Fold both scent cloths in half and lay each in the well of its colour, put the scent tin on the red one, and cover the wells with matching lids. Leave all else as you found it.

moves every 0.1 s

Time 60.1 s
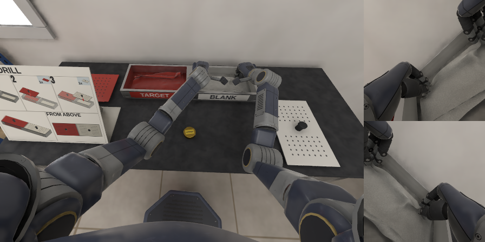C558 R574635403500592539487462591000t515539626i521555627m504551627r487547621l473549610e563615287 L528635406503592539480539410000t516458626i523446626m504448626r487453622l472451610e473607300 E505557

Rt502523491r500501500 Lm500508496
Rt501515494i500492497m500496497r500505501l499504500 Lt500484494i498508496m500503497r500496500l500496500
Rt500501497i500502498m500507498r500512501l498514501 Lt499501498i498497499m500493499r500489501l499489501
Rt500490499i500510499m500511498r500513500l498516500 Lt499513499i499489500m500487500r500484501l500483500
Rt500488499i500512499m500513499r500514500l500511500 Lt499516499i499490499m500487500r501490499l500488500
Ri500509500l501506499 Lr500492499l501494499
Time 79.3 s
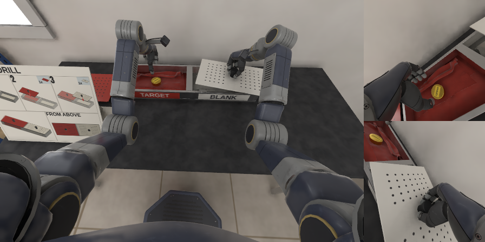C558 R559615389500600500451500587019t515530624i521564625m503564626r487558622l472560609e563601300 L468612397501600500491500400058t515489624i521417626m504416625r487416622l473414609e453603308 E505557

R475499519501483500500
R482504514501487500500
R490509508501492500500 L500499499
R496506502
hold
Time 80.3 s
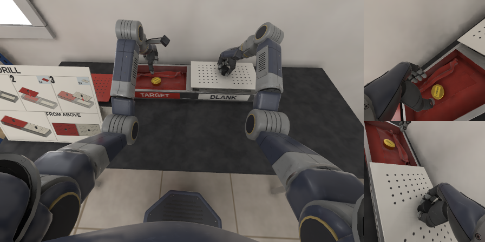C558 R552618395500600500437500578019t515530624i521564625m503564626r487558622l472560609e562593305 L469612397501600500491500400058t515489624i521417626m504416625r487416622l473414609e453603308 E505557

R498500496499501501500
R498501495498501502500
R499502497
R500503498
R500503499
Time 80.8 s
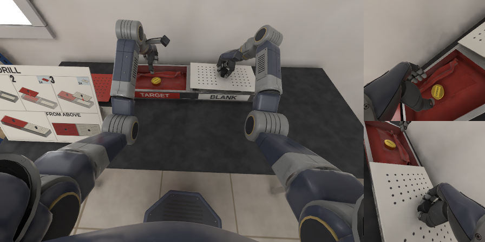C558 R551620394498600498438500579019t515530624i521564625m503564626r487558622l472560609e562594304 L469612397501600500491500400058t515489624i521417626m504416625r487416622l473414609e453603308 E505557

R501502499
R502500500
R503499502
R502500501
R501501499501500499500
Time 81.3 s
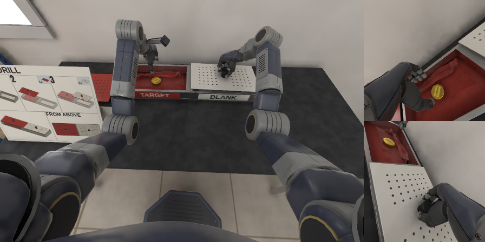C558 R552622395498600498438500579019t515530624i521564625m503564626r487558622l472560609e562594305 L469612397501600500491500400058t515489624i521417626m504416625r487416622l473414609e453603308 E505557

R500502498502500498500
R499502498503500498500
R499503498503500498500
R499503497503500498500
R499502497
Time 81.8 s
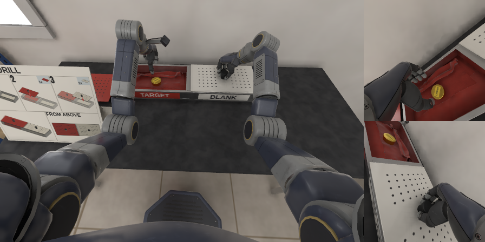C558 R552624395502600504438498579019t515530624i521564625m503564626r487558622l472560609e562598302 L469612397501600499491500400058t515489624i521417626m504416625r487416622l473414609e453603308 E505557

R498501497
hold
hold
Rm501493496
hold
R500498499
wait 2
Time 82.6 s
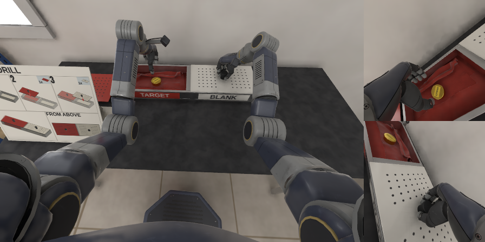C558 R552624395502600503438499578019t515530624i521564625m504564625r487558622l472560609e561598302 L469612397501600500491500400058t515489624i521417626m504416625r487416622l473414609e453603308 E505557

hold
R500499499t501514496i500492498m501494498
Rt501506498i500496499m500497499
Rt500499500i500501500m500501500
Rt500498500i500502500m500502500r500502500l500502500
Rt500497500i500503500m500503500r500504500l500504500
Rt500497500i500504500m500504500r500505500l500505500
Rt500491500i500508500m500508500r500510500l500514500
Rt500493500r500514500l500511500
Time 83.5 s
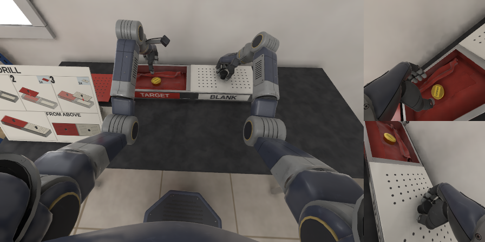C558 R552624395502600503438499578031t515524624i521570625m504570625r487564622l472568610e561598302 L469612397501600500491500400058t515489624i521417626m504416625r487416622l473414609e453603308 E505557

Rl500509500
hold
hold
R500492498
R499481498
